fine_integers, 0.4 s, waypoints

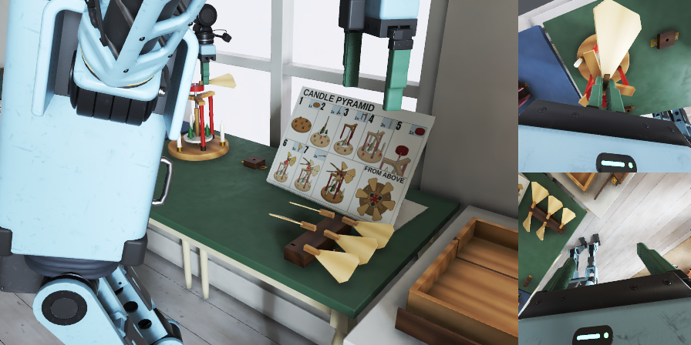R 352 -320 456, 0 0 -100, 0 -100 0, 110. L 276 686 241, -2 0 -100, 11 -99 0, 9. Base. Camera 57 -886 613, 23 88 -41, 97 -25 0
35192,-32034,45608,-31409,22,0,11000,27611,68640,24096,31362,1729,-259,884,0,0,0

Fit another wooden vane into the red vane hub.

35195,-32025,45612,-31412,22,0,11000,27610,68637,24596,31360,1729,-246,1984,-23,12,1
